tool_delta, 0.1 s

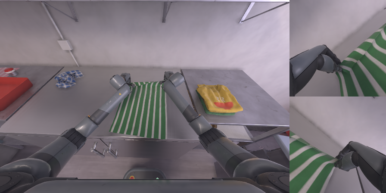R 172 510 615, 0 94 34, -1 -34 94, 0, tips 14 43 123, 24 50 125, 6 53 127, -13 47 121. L -130 510 594, 2 94 34, -8 34 -94, 0, tips 16 -39 125, 24 -54 126, 6 -53 127, -13 -48 121. Base. Head 0 49. Camera 554, 0 75 66, 100 0 0

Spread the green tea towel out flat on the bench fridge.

R503505508500500500500t508534481i498478489m500485492r499500500 L497501507t506458479i498524489m500515492r500499500 B500500500 E499500
